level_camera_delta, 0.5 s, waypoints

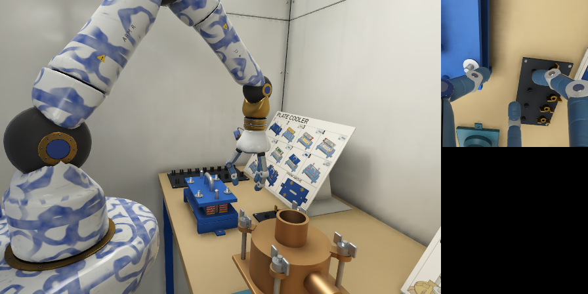R 93 267 661, -1 100 0, 100 1 -7, 56, tips 0 -43 147, 30 17 147, -27 15 147. Base. Camera 1232, 1 25 97, 100 -2 0

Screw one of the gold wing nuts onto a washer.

R558535515500473499468t500518498i481490496m516491496 B500500500
